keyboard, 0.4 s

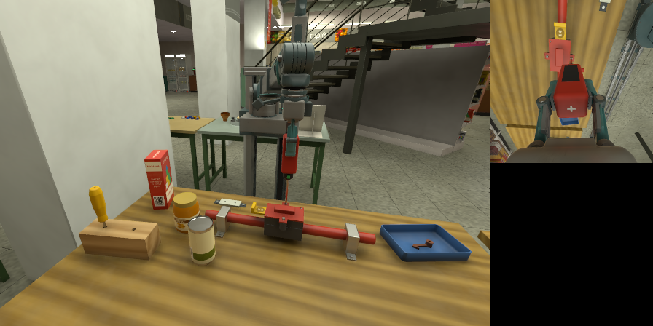R 126 210 610, 0 100 0, 11 0 99, 41. Base. Camera 485, 0 39 92, 100 0 0

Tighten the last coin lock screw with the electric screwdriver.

> a4 r23 s16 e1 x10
